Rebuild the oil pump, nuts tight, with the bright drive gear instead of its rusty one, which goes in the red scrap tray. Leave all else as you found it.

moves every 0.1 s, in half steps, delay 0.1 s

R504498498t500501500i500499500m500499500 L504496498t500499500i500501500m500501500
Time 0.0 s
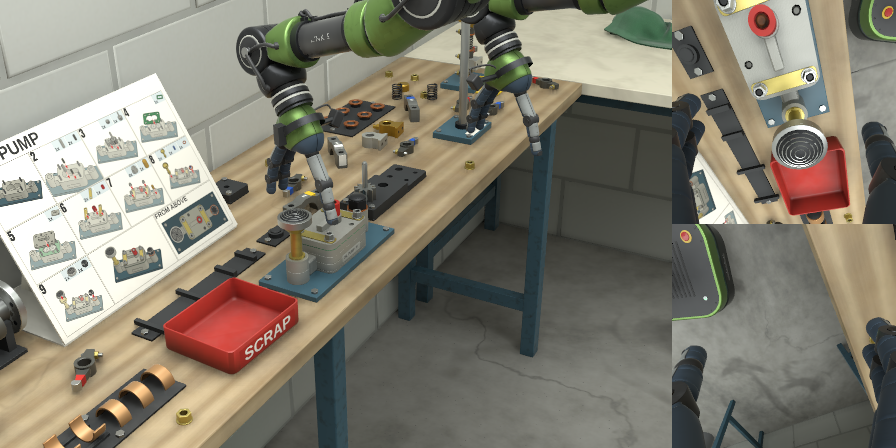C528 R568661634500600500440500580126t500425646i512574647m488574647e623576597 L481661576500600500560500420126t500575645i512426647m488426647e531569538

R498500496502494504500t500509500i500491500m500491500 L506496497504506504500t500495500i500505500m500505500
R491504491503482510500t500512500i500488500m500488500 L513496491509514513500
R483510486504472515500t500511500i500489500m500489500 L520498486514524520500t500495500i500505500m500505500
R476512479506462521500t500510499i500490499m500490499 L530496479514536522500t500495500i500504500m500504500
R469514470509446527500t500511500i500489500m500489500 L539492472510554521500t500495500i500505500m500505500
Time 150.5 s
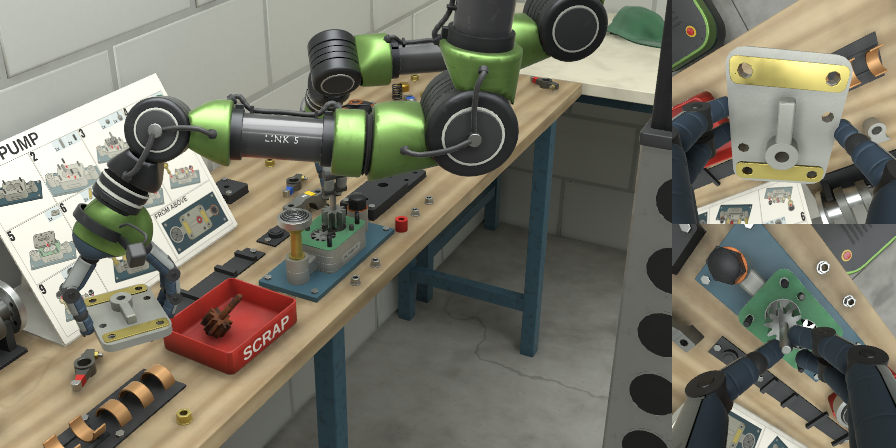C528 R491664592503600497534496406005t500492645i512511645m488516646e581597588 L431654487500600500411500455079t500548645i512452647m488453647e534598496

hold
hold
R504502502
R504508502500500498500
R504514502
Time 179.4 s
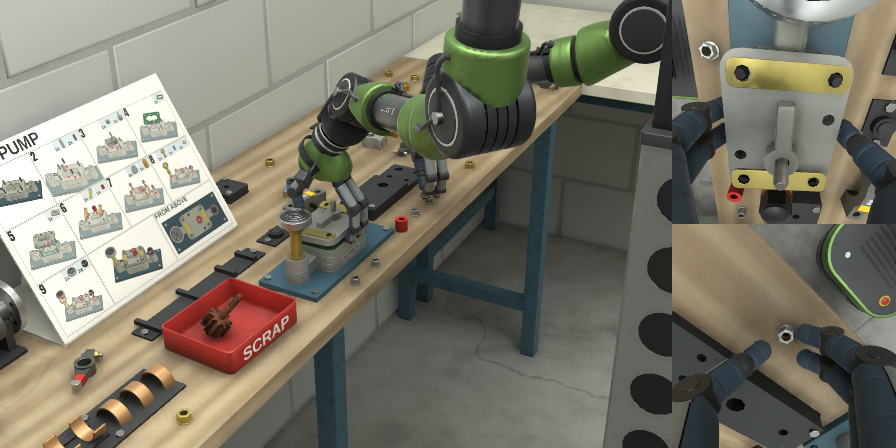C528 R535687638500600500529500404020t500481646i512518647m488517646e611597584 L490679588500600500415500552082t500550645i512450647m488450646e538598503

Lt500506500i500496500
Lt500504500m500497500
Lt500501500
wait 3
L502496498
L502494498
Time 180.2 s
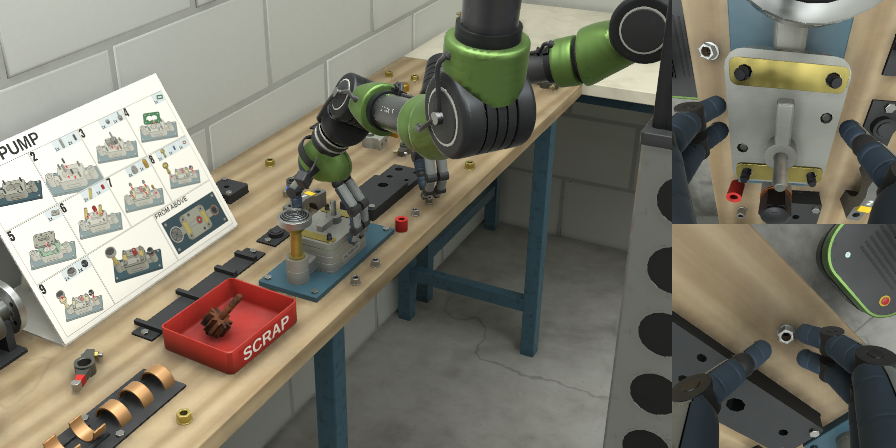C528 R535687638500600500529500404020t500481646i512518647m488517646e611597584 L490679588500600500415500552093t500555645i512445647m488446646e538598503

L502490498
L502490498
L502490498
hold
hold
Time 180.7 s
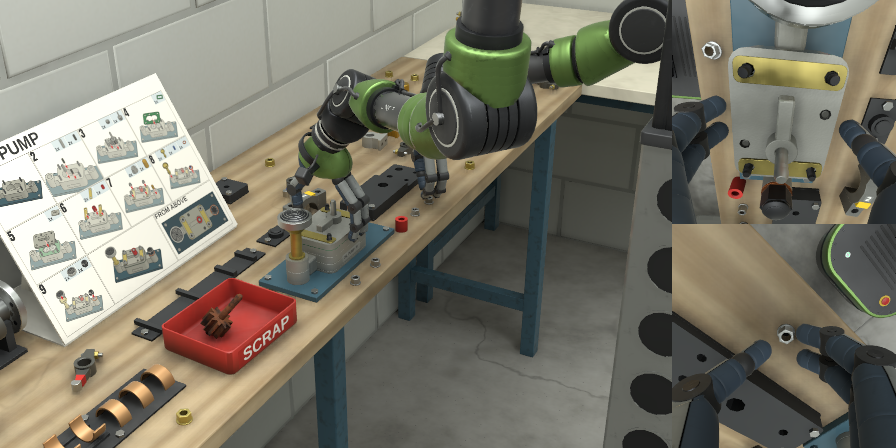C528 R535687638500600500529500404020t500481646i512518647m488517646e611597584 L490678588500600500415500552093t500555645i512445647m488446646e538598502

hold
hold
L500482500
L500464500
L500444500
L502432498
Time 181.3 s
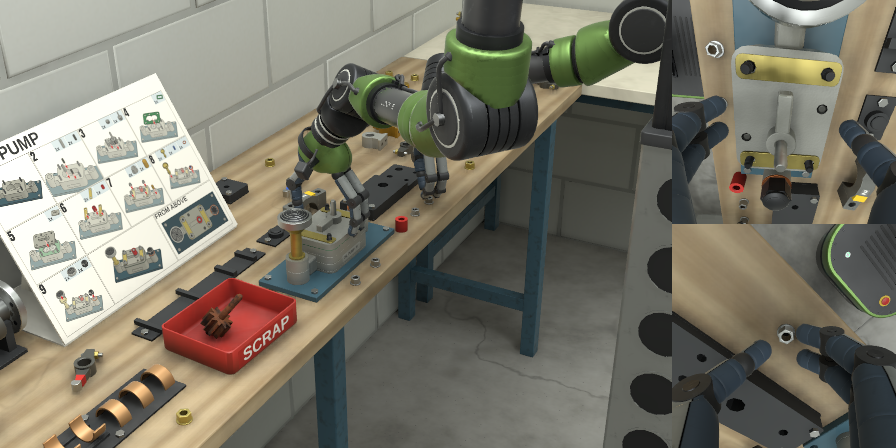C528 R535687638500600500529500404020t500481646i512518647m488517646e611597584 L490674588500600500415500552093t500555645i512445647m488446646e538598502

L502436498
L502446498
L502464500
hold
hold
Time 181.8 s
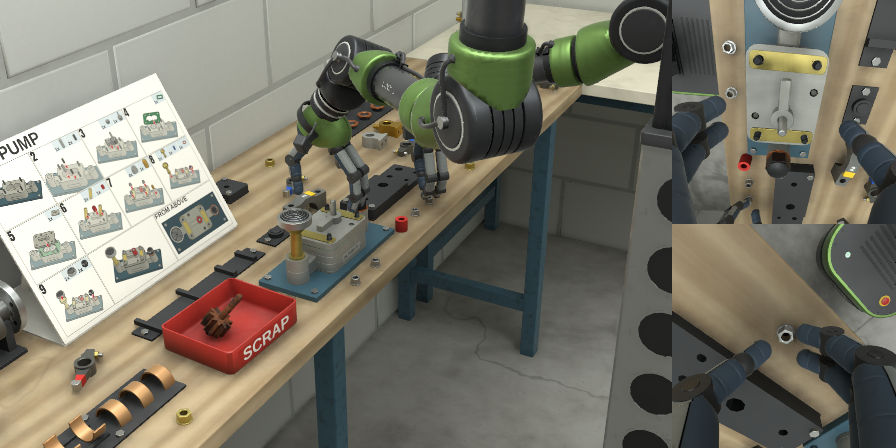C528 R535687638500600500529500404020t500481646i512518647m488517646e611597584 L490664588500600500415500552093t500555645i512445647m488446646e539599500

hold
hold
R504506498500496500500 L497476488500494500500t500495500i500503499m500505500
R508514501500492500500 L491454471500488500500t500487500i500511499m500513500
R508522501500492500500 L479444437500472500500i500512500
R506524499 L468450404500458500500t500488500i500513500m500513500
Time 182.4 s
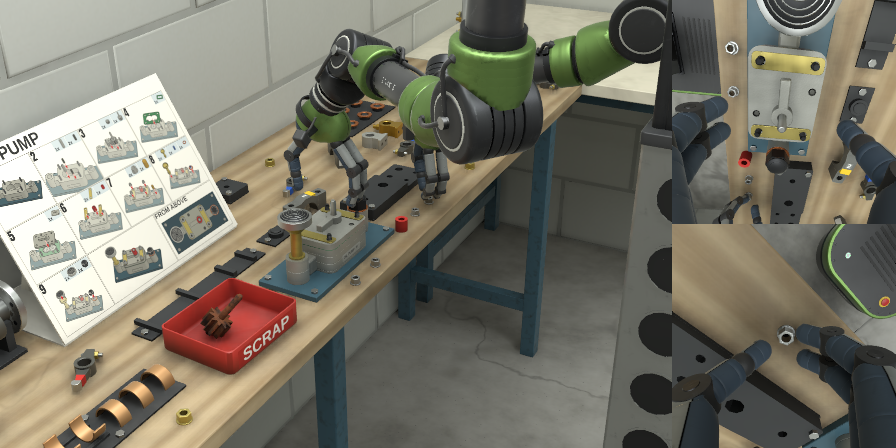C528 R535688638500600500531500405020t500481646i512518647m488517646e610597584 L490661587500600500414500550085t500551645i512449646m488450646e539599499

L459468375500444500500t500488500i500513500m500512500
L455486360500438500500t500488500i500512500m500512500
L454504354500436500500t500488500i500512500m500512500
L454516354500436502500t500488500i500512500m500512500
L451524356498434502500t500488500i500512500m500512500
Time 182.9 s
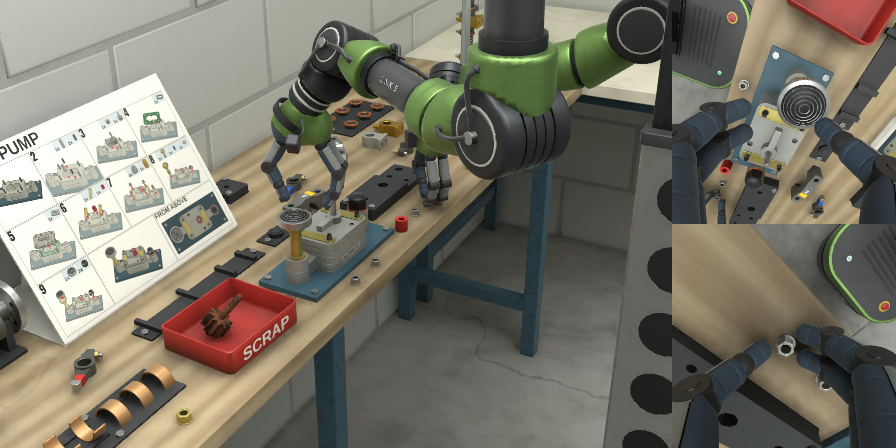C528 R536691638500600500533500406020t500481646i512518647m488517646e610598584 L482655565501600501402501519048t500533645i512467646m488468646e545598489

L453530356498434502500t500490500i500512500m500510500
R502500500 L451534358498434500500t500497500i500502500m500502500
L453540356498436500500t500498500i500502500m500502500
L453542358498436502500t500498500i500501500m500502500
Ri500500499 L455544358498438502500t500493498i500506499m500505499
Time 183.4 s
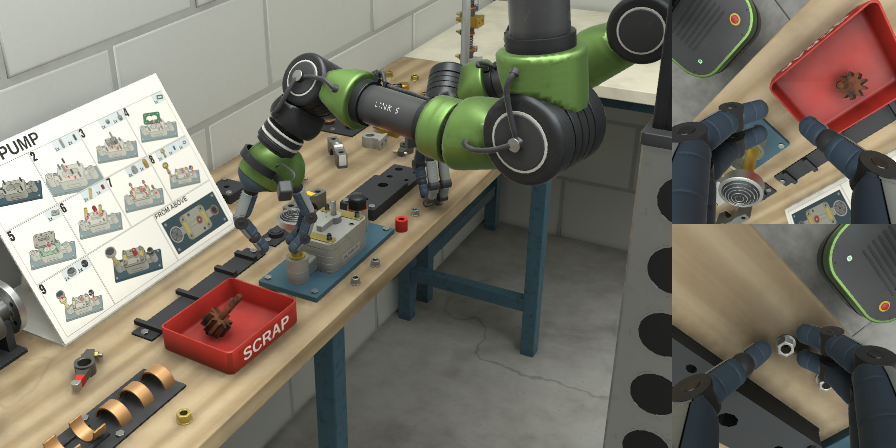C528 R536691638500600500533500406020t500481646i512518647m488517646e610598584 L471662535501600501404501471025t500521645i512478647m488479646e554597485

L455546360498438502500t500499500i500501500m500501500
L456546366498440502500t500495498i500504499m500503499
L462540387498450502500t500502501i500500501m500500501
L471532412498460502500
L482520446498476500500
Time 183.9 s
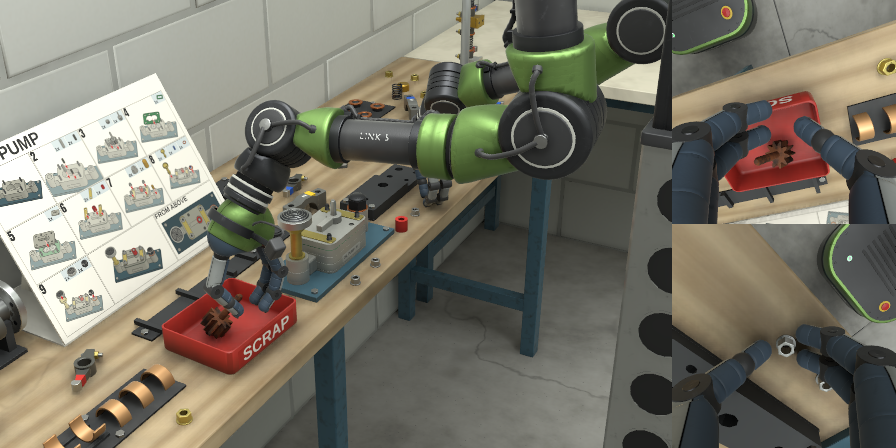C528 R536691638500600500533500406020t500481646i512518646m488517646e610598584 L463670510500600500422500437018t500517645i512482646m488482646e555597490

L491510471
hold
hold
hold
hold
Rt500505500i500496500m500496500
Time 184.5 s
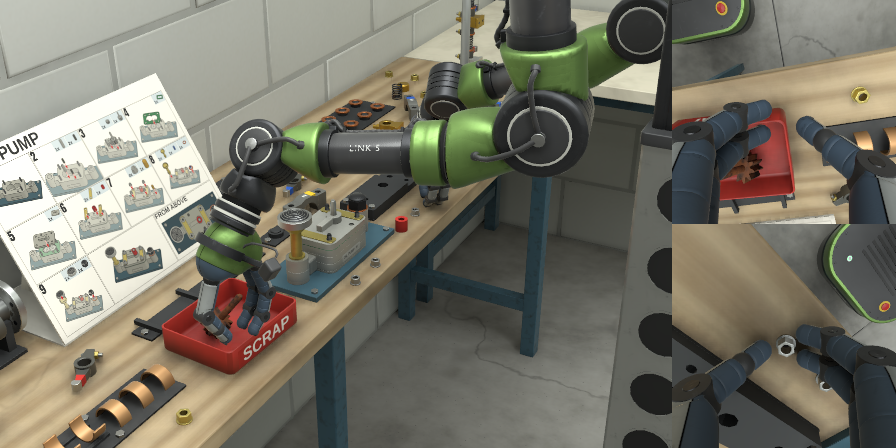C528 R536691638500600500533500406020t500481646i512518646m488517646e610598584 L461672505500600500427500431020t500519645i512482647m488482647e554598491

hold
Rt500505500m500496500
Rt500505500i500496500m500496500
Rt500505500i500496500m500496500
Rt500505500i500496500m500496500
Rt500505500i500496500m500496500
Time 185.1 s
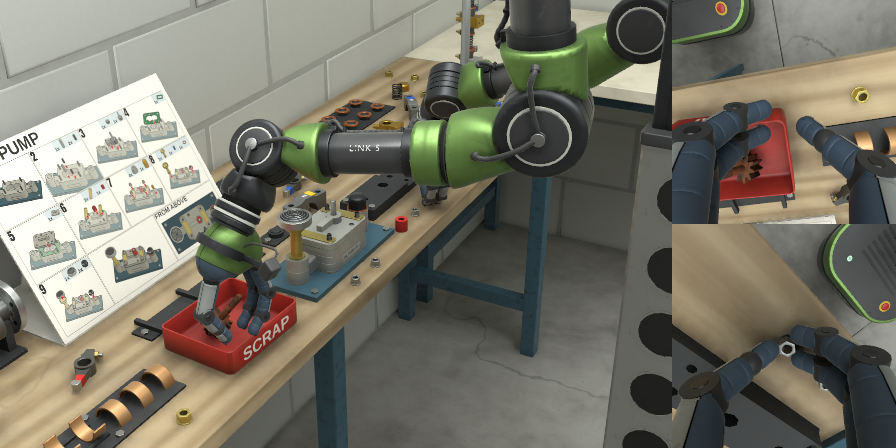C528 R536691638500600500533500406008t500488646i512513646m488512646e610598584 L461672505500600500427500431020t500519645i512482647m488482647e554598491

Rt500501500i500496500m500498500
Ri500495500m500501500
Ri500495500m500501500
Ri500494500
Rt500503499i500498499m500498499
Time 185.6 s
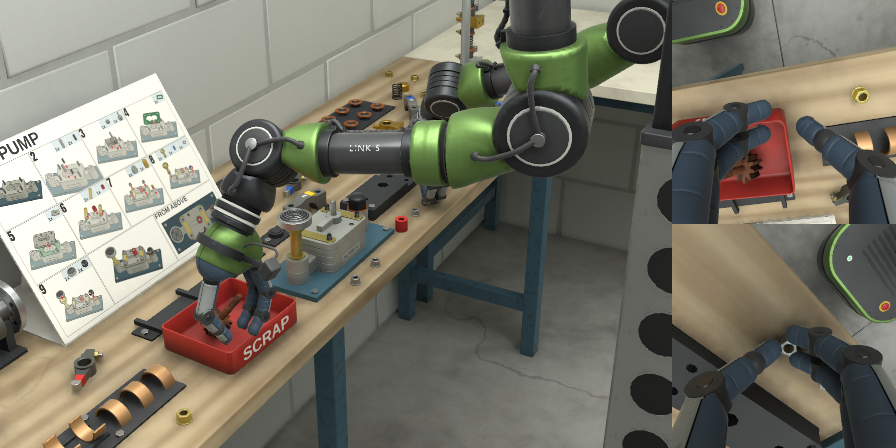C528 R536691638500600500533500406004t500489646i512509647m488511647e610598584 L461672505500600500427500431020t500519645i512482647m488482647e554598491

Rt500507497i500496498m500495498
Rt500510495i500495496m500492497
R500498500t500510496i500493497
R500496500t500507497i500494497m500494498
R500490500t500505499i500494498m500495499
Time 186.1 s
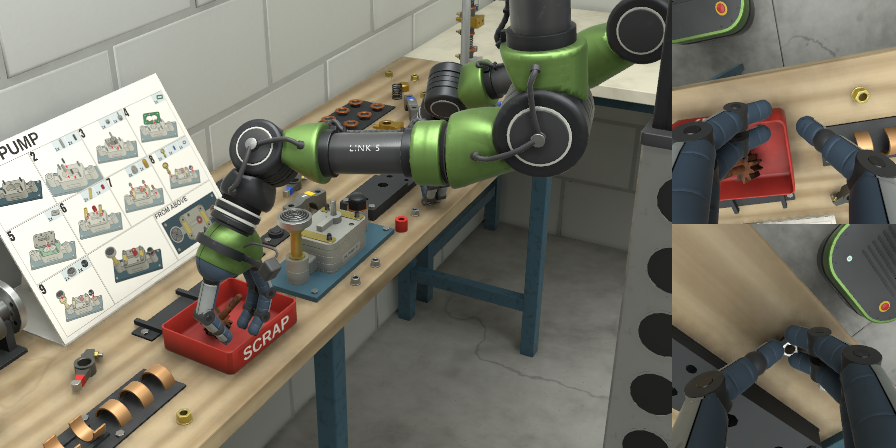C528 R536691638500600500533500406001t500492645i512509647m488510646e610598584 L461672505500600500427500431020t500519645i512482647m488482647e554598491

R502482500m500495498
R502476498
R502470498t500505498
R502472498
hold
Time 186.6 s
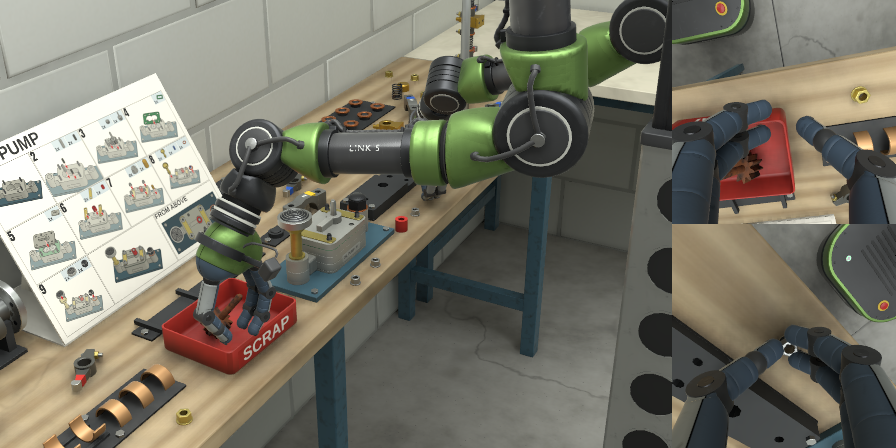C528 R536687638500600500533500406002t500491646i512509647m488510646e611597583 L461672505500600500427500431020t500519645i512482647m488482647e554598491

hold
hold
hold
R488488483500494500500
R472478461500486500500
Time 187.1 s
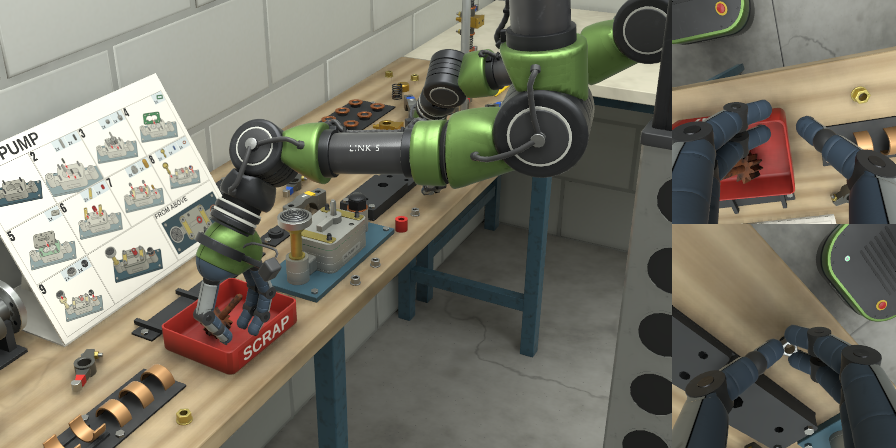C528 R535685638500600500533500406002t500491645i512509647m488510646e612597583 L461672505500600500427500431020t500519645i512482647m488482647e554598491

R453462434498478500500
R439454413498472500500
R428448400498468500500
R423446393498466498500t500506497i500493497m500494498
R421446391496464498500t500507497
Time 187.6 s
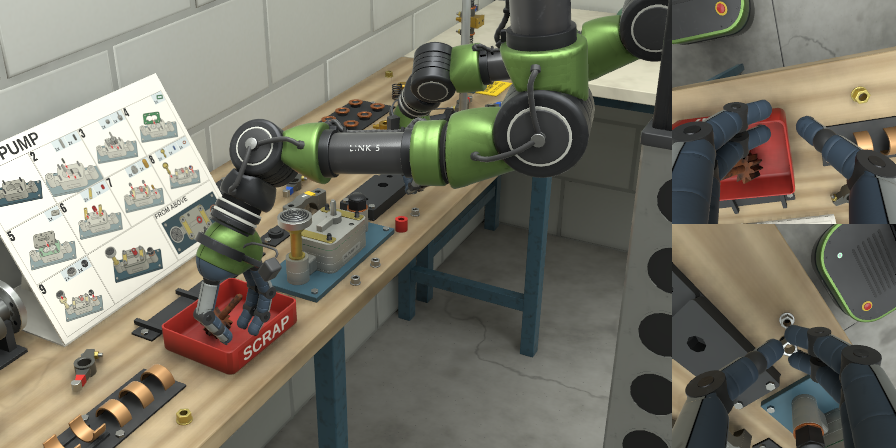C528 R524677622501600500549500413002t500491645i512509647m488510646e613597587 L461672505500600500427500431020t500519645i512482647m488482647e554598491

R420448389496464498500i500492496m500493497
R420452387496462500500t500507497
R420454387496462500500
R420458387496462500500
R418462384496464500500
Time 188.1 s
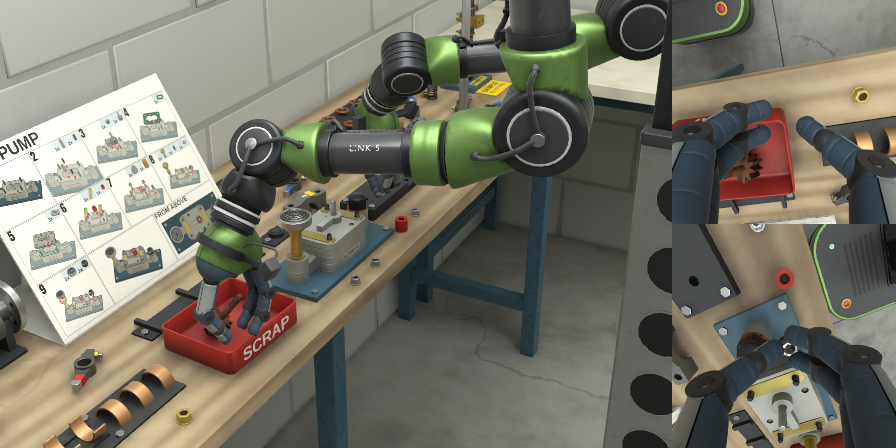C528 R510669603502600499568498426001t500491645i512509647m488510646e607598590 L461672505500600500427500431020t500519645i512482647m488482647e554598491

R418470384496464498500
R418482384496464498500t500506498m500494498
R427504395496466498500t500505498i500493497
R439524413498470500500t500506498
R460536441t500507497i500492497m500493498
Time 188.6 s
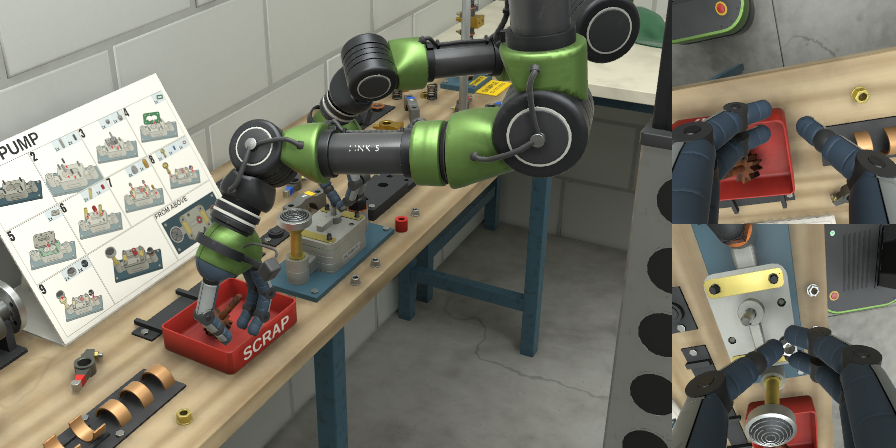C528 R494665581504600498583496444001t500491645i512509647m488510646e592598589 L461672505500600500427500431020t500519645i512482647m488482647e554598491

R479538468
R494528485
Rt500505498i500494497m500495498
hold
hold
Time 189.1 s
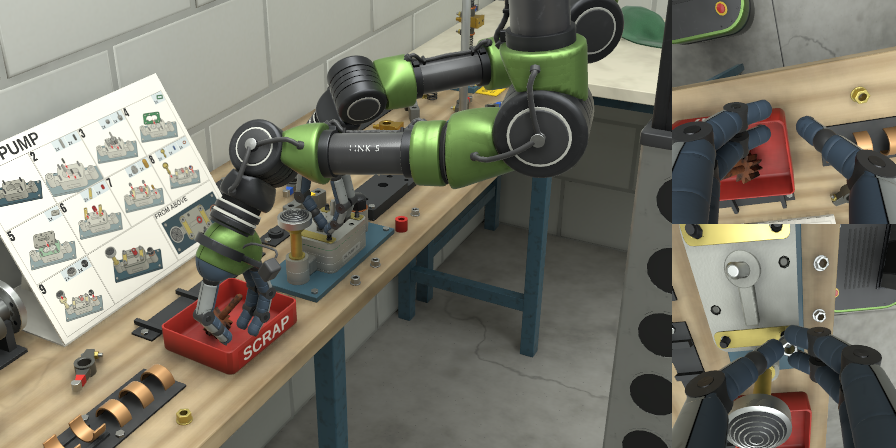C528 R490671575504600498586495450001t500491645i512509647m488510647e585598588 L461672505500600500427500431020t500519645i512482647m488482647e554598491

hold
hold
hold
R504498502
hold
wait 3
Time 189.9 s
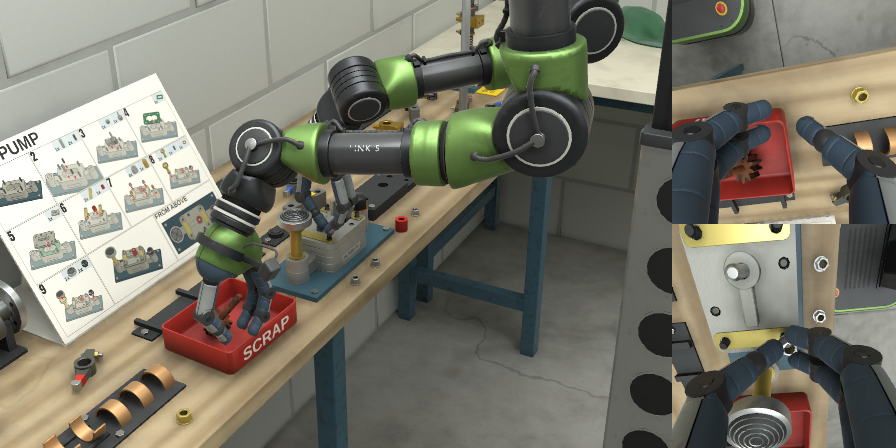C528 R490671576504600498586496450001t500491645i512509647m488510647e586598588 L461672505500600500427500431020t500519645i512482647m488482647e554598491

R502502500
R502504500
R502506500
R502508500
R502508500
R502508500
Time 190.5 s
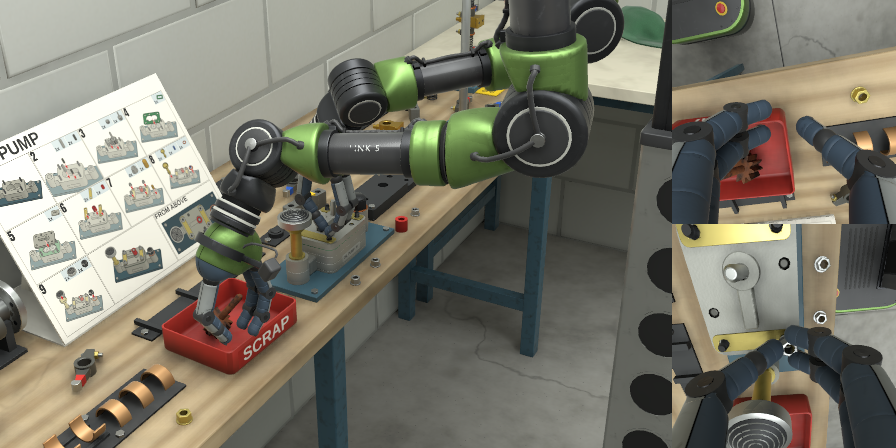C528 R490672576504600498586496450001t500491645i512509647m488510647e586598588 L461672505500600500427500431020t500519645i512482647m488482647e554598491

R502508500
R502506500500504500500
R504504500500532500500
R506502501500562500500
R506502503500590500500m500494498
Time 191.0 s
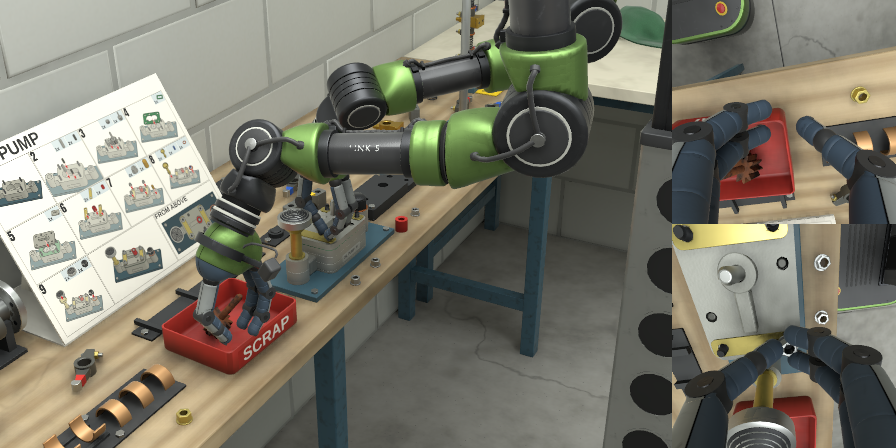C528 R490674576504600497579495440002t500490646i512508646m488510646e584598587 L461672505500600500427500431020t500519645i512482647m488482647e554598491

R506502503500602500500m500495498
R506502503500608500500t500508497
R506502503502604500500i500494498m500494497
R506500503502576500500t500509496
R504500500502546500500t500509497
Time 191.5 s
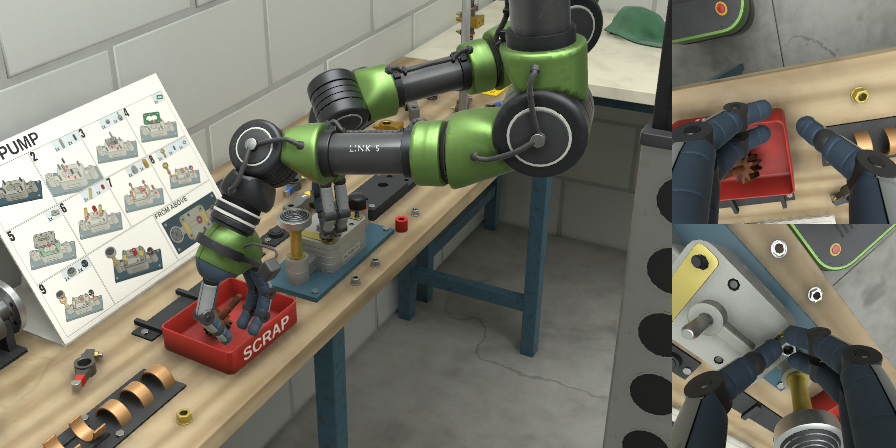C528 R491674576501600495526495404002t500490645i512509646m488510646e575596584 L461672505500600500427500431020t500519645i512482647m488482647e554598491

Rt500508497i500493497m500493497
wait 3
Rt500506498i500494498m500495498
Rt500502499i500498499m500498499
Rt500499500i500501500m500501500
Rt500498500i500503500m500502500
Rt500497500i500504500m500504500
Rt500496500i500505500m500505500
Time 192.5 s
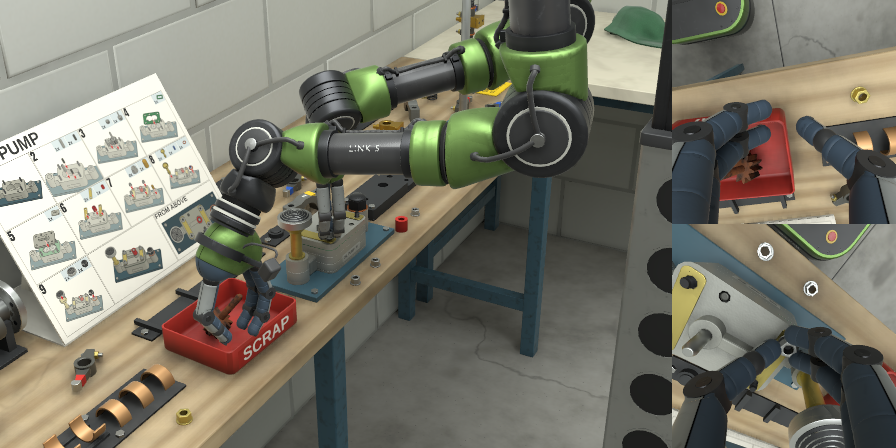C528 R491674576501600496517495402005t500488646i512510646m488511646e574595584 L461672505500600500427500431020t500519645i512482647m488482647e554598491

Rt500491500i500509500m500510500
Ri500507500m500507500
Rm500504500
hold
Rt500500499
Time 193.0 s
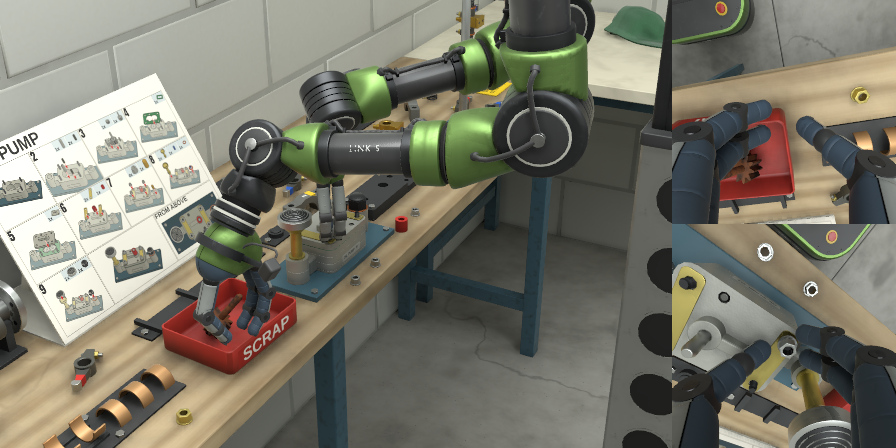C528 R491674576501600496517495402022t500480646i512519646m488520646e574595584 L461672505500600500427500431020t500519645i512482647m488482647e554598491

hold
R500496500500498500500
R497488490502490500500
R494478477504480502500
R490480465506468503500
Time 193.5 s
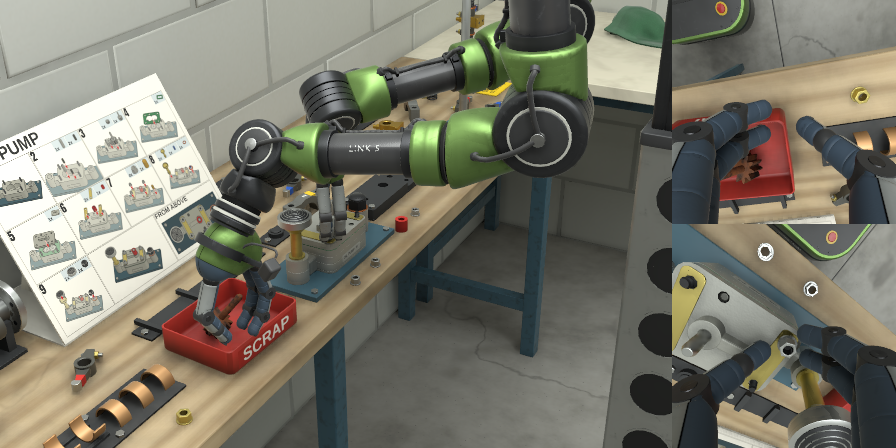C528 R490673575501600496519496402022t500480645i512519646m488520646e574595583 L461672505500600500427500431020t500519645i512482647m488482647e554598491

R488490458508464503500
R492502467506470503500
R496510481
R506512503
R514508520
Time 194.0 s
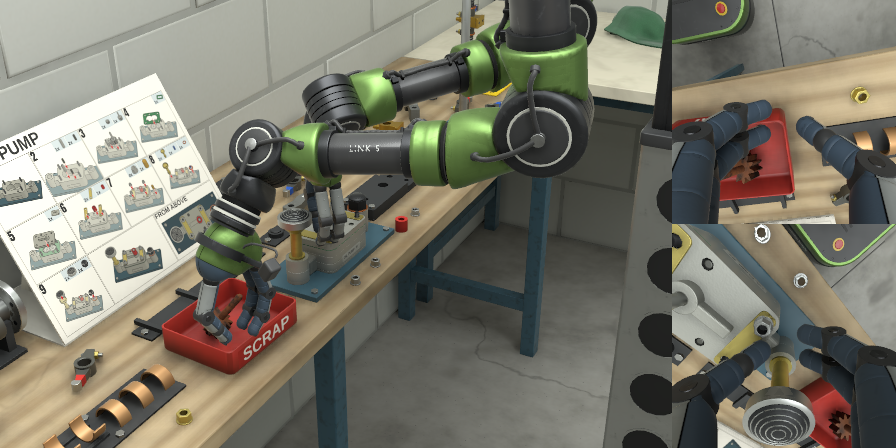C528 R489672570500600500537500407022t500480645i512519646m488520646e574595582 L461672505500600500427500431020t500519645i512482647m488482647e554598491

R530504523
R543500515t500499501
R550500501
R552502488
R535504478t500506499
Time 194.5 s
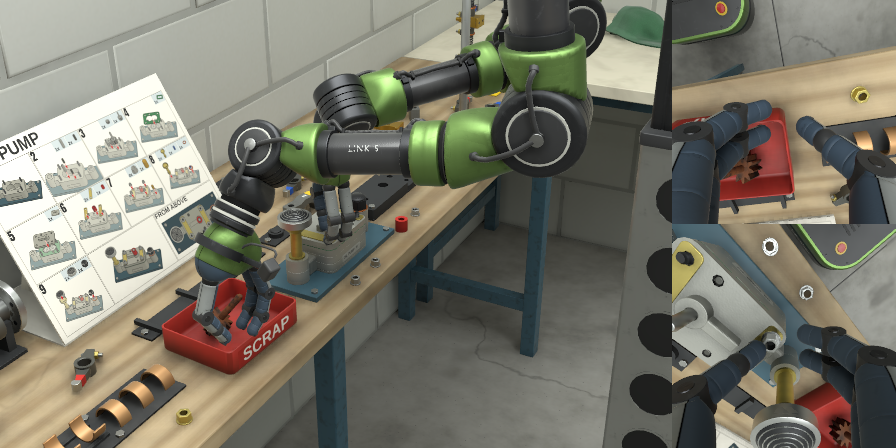C528 R494673572500600500538500407028t500474647i512519646m488520646e581597584 L461672505501600500427500431020t500519645i512482647m488482647e554598491

R511502471
R483500476t500506498
R463500486t500502499
R456500501
R456498515t500497501
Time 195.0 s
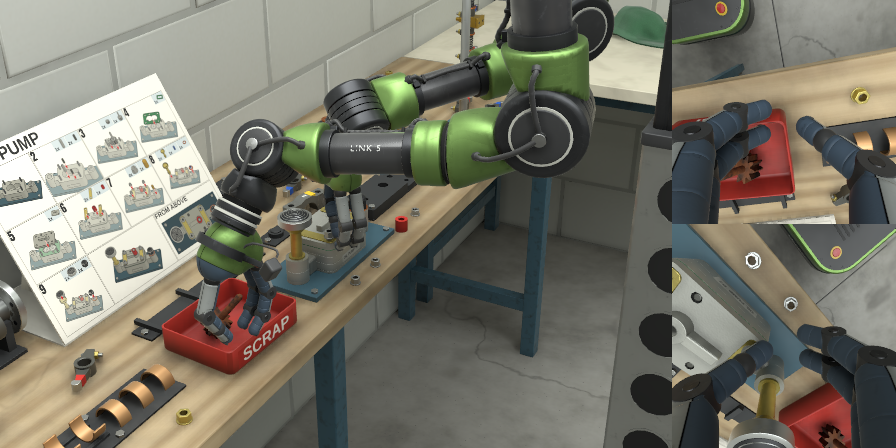C528 R494673568500600500538500407018t500485644i512519646m488520646e577596583 L461672505500600500427500431020t500519645i512482647m488482647e554598491

R475500525t500494502
R495500530t500491503
R521500524t500491503
R541500515t500494502
R550500499
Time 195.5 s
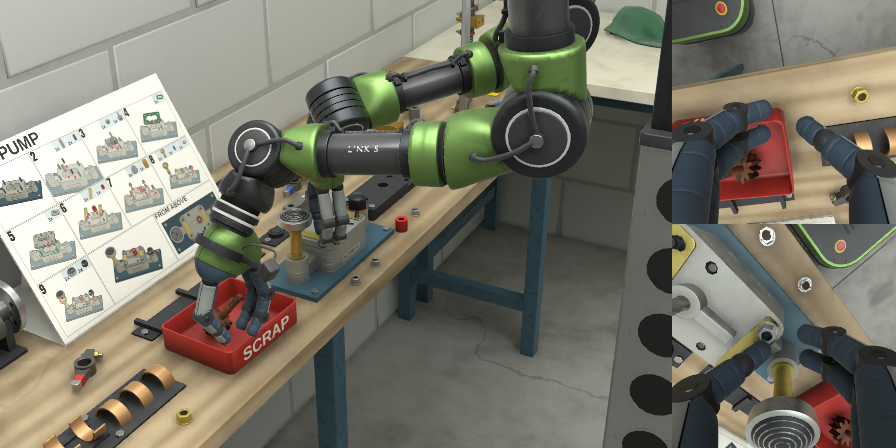C528 R490673572500600500538500407025t500477646i512519646m488520646e577596583 L461672505501600500427500431020t500519645i512482647m488482647e554598491

R550502487t500501500
R531500477t500504499
R509500473t500506498
R483498476t500506498
R463500486t500505499
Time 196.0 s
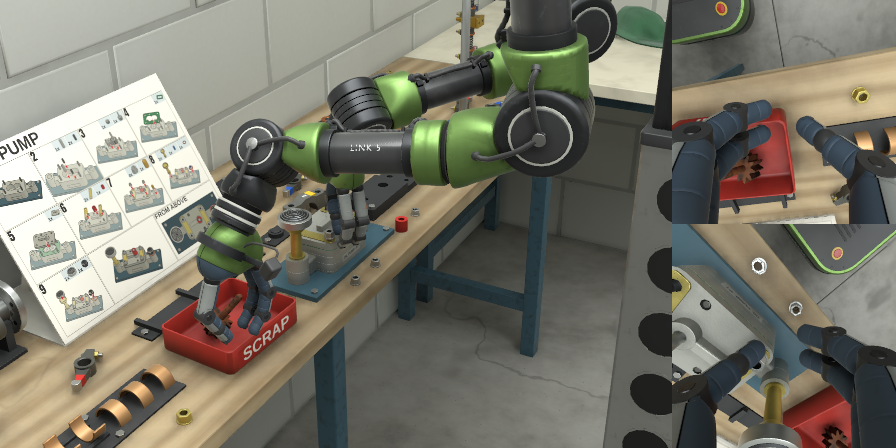C528 R497673570500600500538500407026t500476646i512519646m488520646e582597584 L462672505500600500427500431020t500519645i512482647m488482647e554598491

R454498501
R452498515
R473500525t500496501
R495500530t500492502
R521500524t500492502
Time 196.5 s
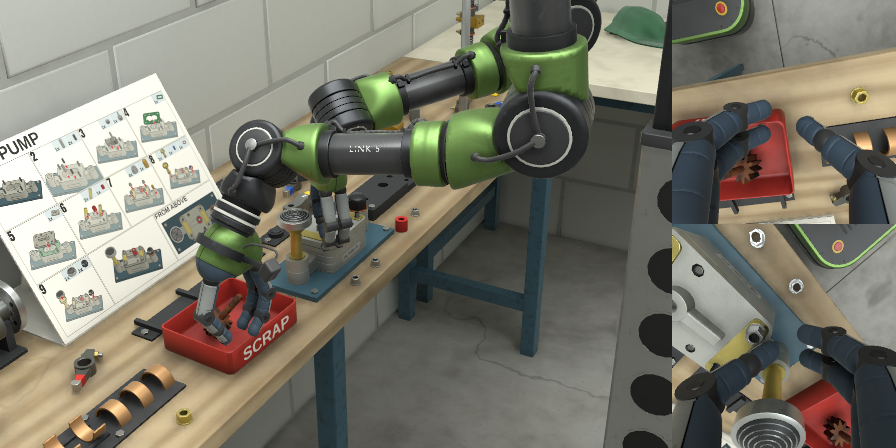C528 R489673570500600500538500407017t500485644i512519646m488520646e575596582 L461672505501600500427500431020t500519645i512482647m488482647e554598491

R543500515t500494502
R550502501t500495501
R551504490t500499501
R533504477t500503500
R509500471t500506499
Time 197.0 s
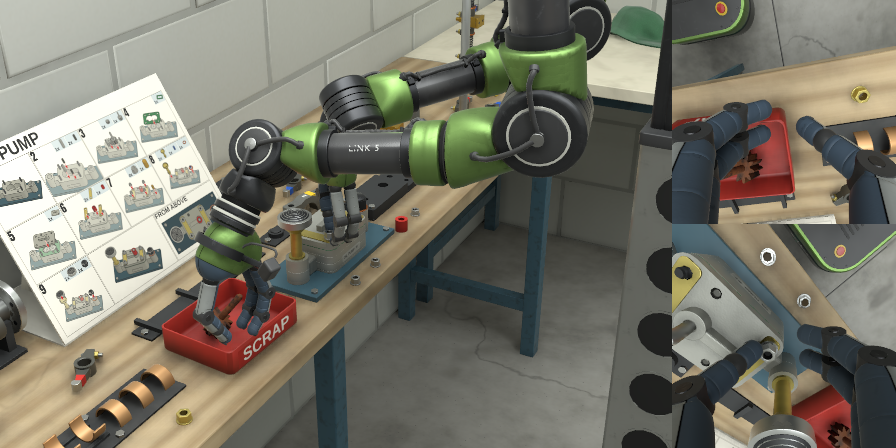C528 R496673572500600500538500407029t500474647i512519646m488520646e582597584 L461672505500600500427500431020t500519645i512482647m488482647e554598491

R483498476t500505499
R463498486t500504499
R454498501t500502499
R452498515
R473502525t500495501
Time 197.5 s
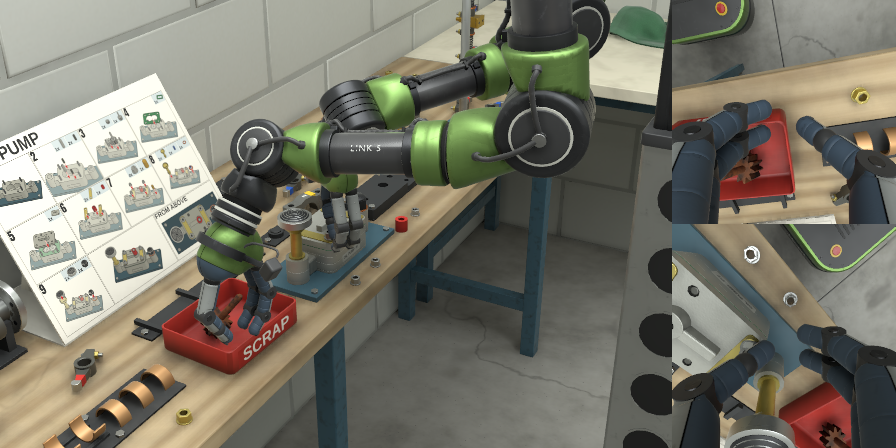C528 R492673568500600500537500407017t500486644i512519646m488520646e576596582 L462672505500600500427500431020t500519645i512482647m488482647e554598491

R493500529t500492503
R521500524t500492503
R541500515t500494502
R552502502t500496501
R550502487
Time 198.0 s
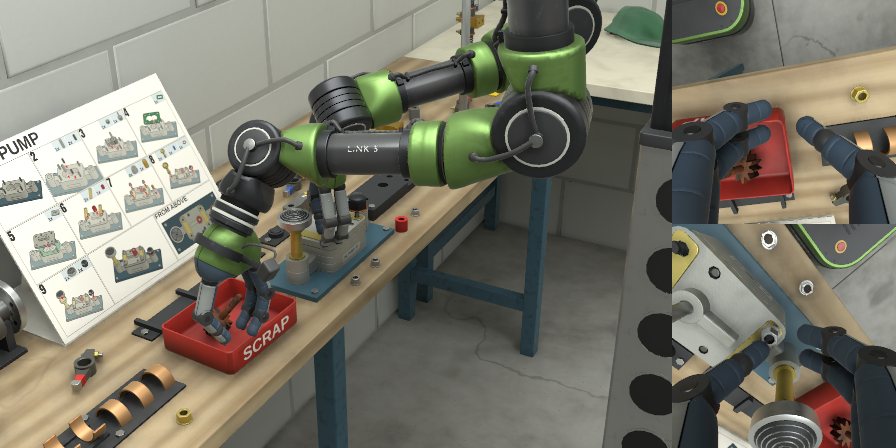C528 R491673572499600500538500407025t500477646i512519646m488520646e577596583 L461672505501600500427500431020t500519645i512482647m488482647e554598491

R533502477t500504499
R509500471t500506498
R483498476t500506499
R463498486
R454498501t500502500
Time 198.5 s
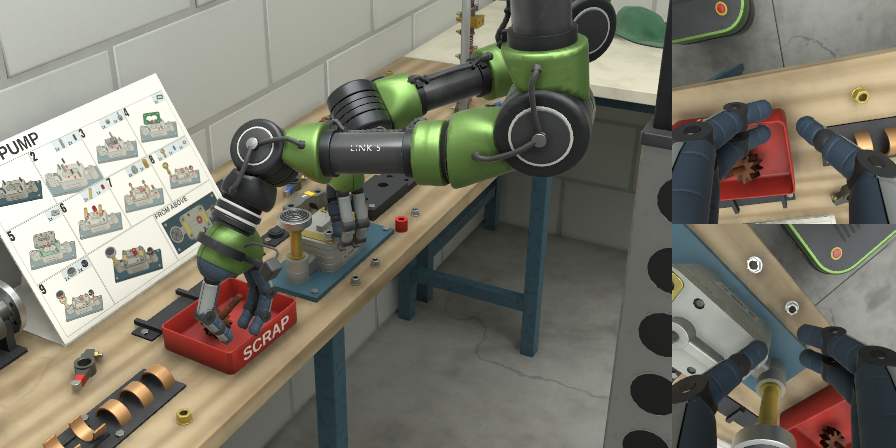C528 R496674569500600500537500407022t500481645i512519646m488520646e579597583 L462672505500600500427500431020t500519645i512482647m488482647e554598491

R452498515
R473502525t500496501
R495500530t500493502
R523500525t500493502
R541500515t500495501
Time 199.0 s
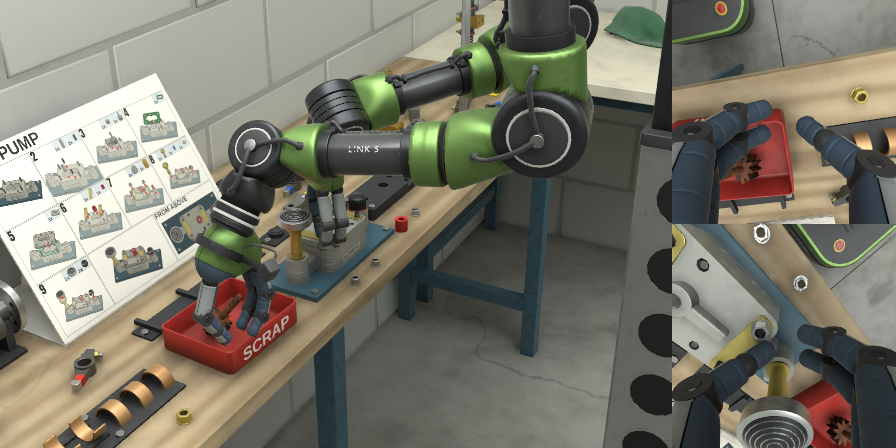C528 R489674571500600500538500407020t500482645i512519646m488520646e576596583 L461672505501600500427500431020t500519645i512482647m488482647e554598491

R552502502t500496501
R551504490
R535504478
R509502471t500506499
R483500476t500505499
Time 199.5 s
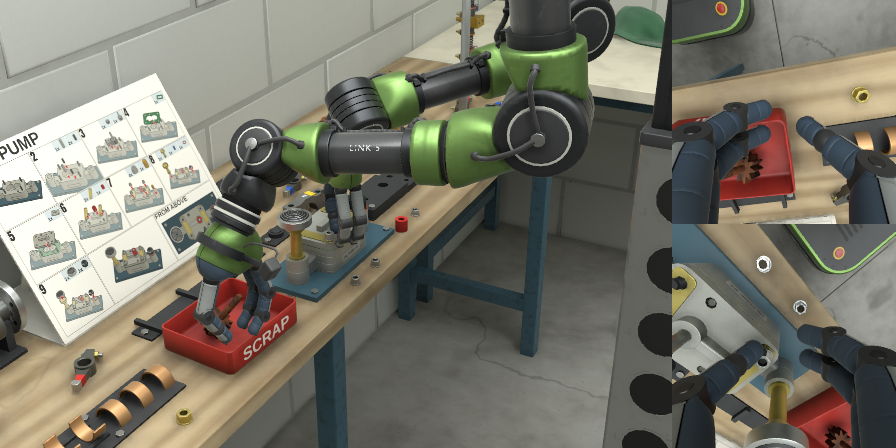C528 R497674571500600500538500407026t500476646i512519646m488520646e581597584 L462672505500600500427500431020t500519645i512482647m488482647e554598491

R463500486
R452498499
R451498507
R466500512t500495501
R481500510t500493502
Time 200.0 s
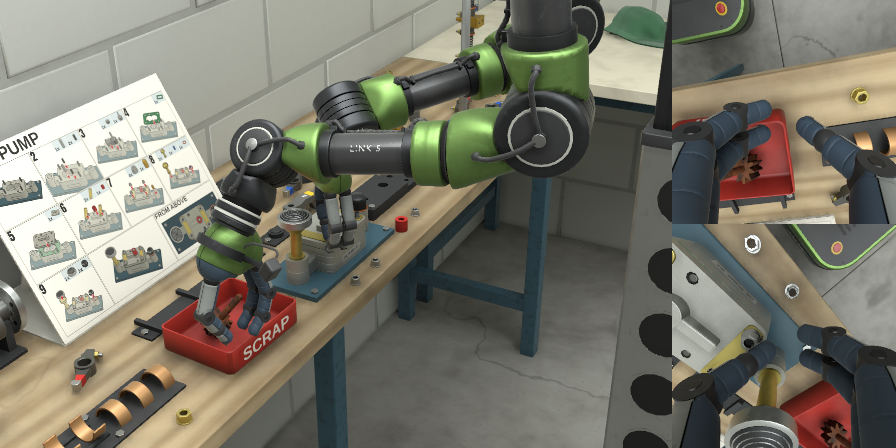C528 R490674568500600500537500407018t500484644i512519646m488520646e574595582 L461672505500600500427500431020t500519645i512482647m488482647e554598491

hold
Rt500499500
hold
Rt500501500
R504498502
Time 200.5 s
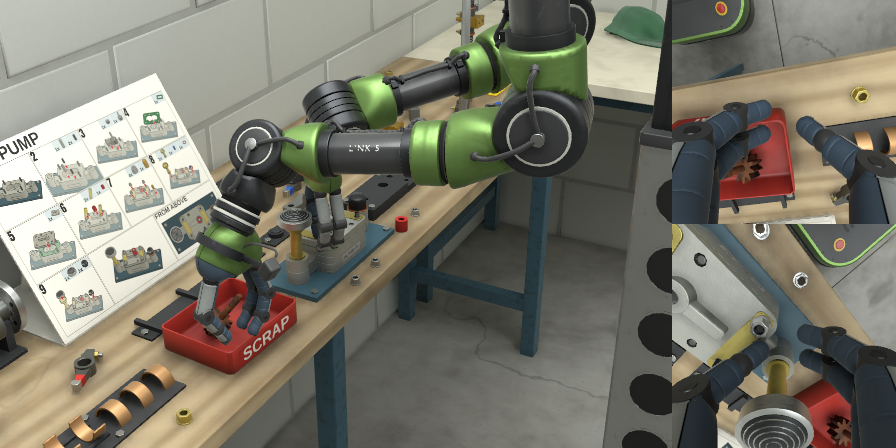C528 R488674569500600500538500407023t500479645i512519646m488520646e573595582 L461672505500600500427500431020t500519645i512482647m488482647e554598491

R509500513
R516500522
R530500521
R543500515
R550502501
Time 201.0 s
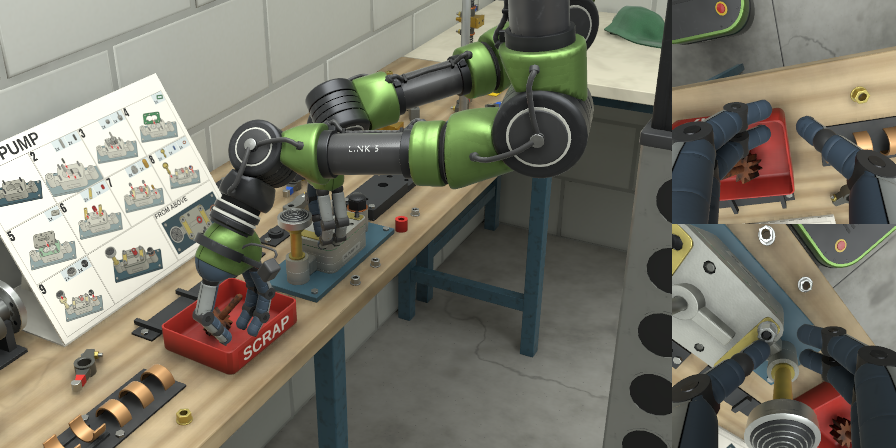C528 R490674572499600500538500407024t500478646i512519646m488520646e577596583 L461672505501600500427500431020t500519645i512482647m488482647e554598491

R550502487t500503499
R535502476t500506498
R511500469t500508498
R483500474
R465500486t500502500
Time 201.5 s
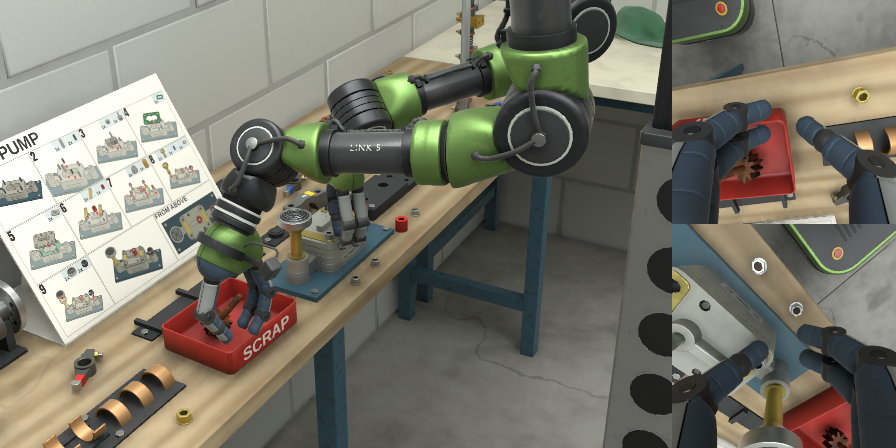C528 R497674570500600500538500407023t500480645i512519646m488520646e581597584 L462672505500600500427500431020t500519645i512482647m488482647e554598491

R457500503t500499500
R458498516t500497501
R475500525t500494502
R495500530t500491503
R521500524t500491502
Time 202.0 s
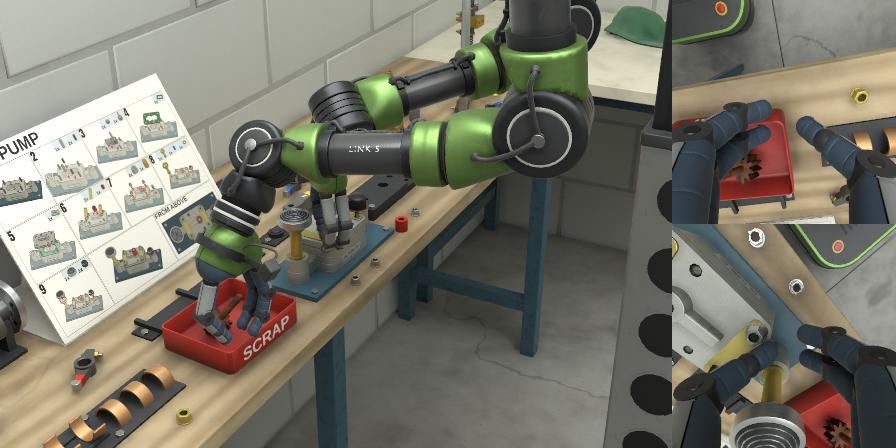C528 R490674569500600500538500407017t500485644i512519646m488520646e575595582 L461672505500600500427500431020t500519645i512482647m488482647e554598491

R541500515
R550500499t500496501
R550502487t500500501
R533502477t500503500
R509500473t500507499
